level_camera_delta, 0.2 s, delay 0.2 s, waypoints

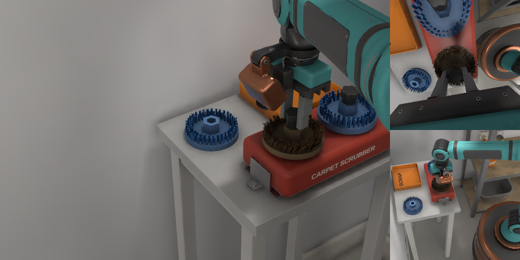R 156 627 878, 0 100 0, 56 0 -83, 33. Camera 753, -2 60 80, 100 3 0

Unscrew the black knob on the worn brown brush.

R501498500500396500491
